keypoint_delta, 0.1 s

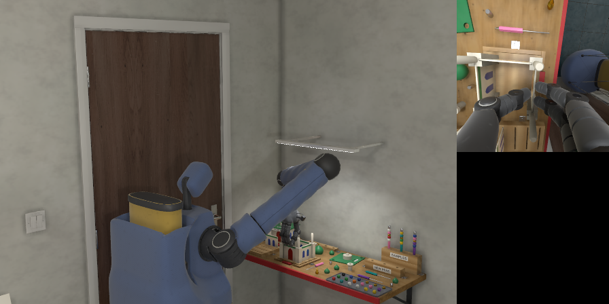R 312 938 2877, -3 100 -3, -73 -4 -69, 5, tips 0 -15 176, 15 13 178, -15 12 178. Base. Camera 1049, 0 16 99, 100 1 0

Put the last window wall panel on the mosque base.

R502469513504501503497500497t500498500i500502500m500504500 B500500500
